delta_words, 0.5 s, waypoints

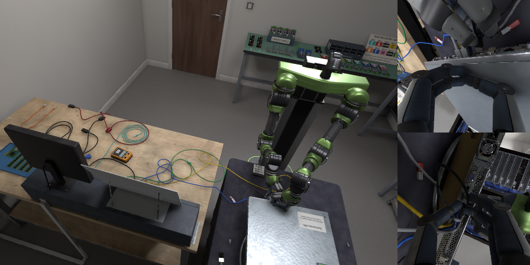R 566 1192 679, 19 28 -94, 41 -89 -18, 3, tips 0 -11 143, 12 15 146, -12 4 142. L 524 1170 630, -52 85 7, 68 47 -56, 0, tips 0 2 126, 12 -5 127, -12 -3 130. Base. Camera 2107, 6 70 71, 100 -8 0

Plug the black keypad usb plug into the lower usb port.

R near 4 tipaway 2 close 3t500512495i500500500m500482489 L down 7 tipaway 0t500501501i500502502m500500500 B500500500
